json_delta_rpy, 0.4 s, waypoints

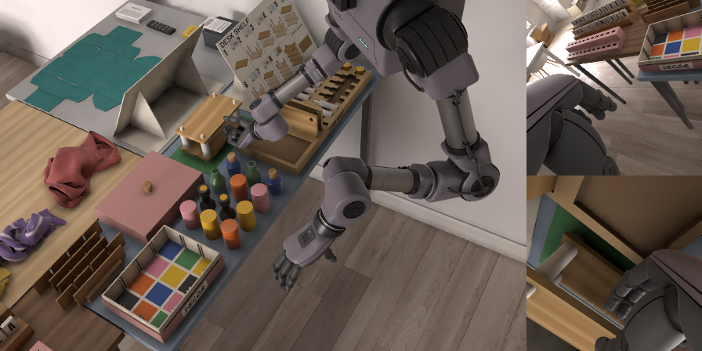R 303 -432 107, 59 -81 7, 2 -6 -100, 28, tips 14 25 124, 22 68 125, 5 68 126, -11 40 66, -27 38 59. L 333 301 322, -6 7 -100, -99 13 7, 96, tips 15 12 123, 26 -105 124, 5 -106 125, -16 -106 122, -40 -102 103. Base. Camera 564 931 1377, -17 -65 -75, -93 35 -9

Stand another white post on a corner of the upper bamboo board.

{"right": {"position": {"x": -18.1, "y": -0.7, "z": 49.2}, "rotation": {"roll": -4.0, "pitch": -4.3, "yaw": 20.8}, "grip": 0.29, "thumb": {"thumb_x": 0.1, "thumb_y": -0.4, "thumb_z": -0.2}, "index": {"index_x": 0.3, "index_y": 0.4, "index_z": 0.0}, "middle": {"middle_x": 0.0, "middle_y": 0.4, "middle_z": -0.9}, "ring": {"ring_x": 0.0, "ring_y": 0.0, "ring_z": 0.1}, "little": {"little_x": -0.4, "little_y": 0.4, "little_z": -0.5}}, "left": {"position": {"x": 0.0, "y": -0.3, "z": 0.0}, "rotation": {"roll": -0.2, "pitch": -0.4, "yaw": 0.5}, "thumb": {"thumb_x": 0.0, "thumb_y": -0.1, "thumb_z": 0.0}}, "base": {"forward": 0.0, "left": -0.1, "turn_left": 0.0}}
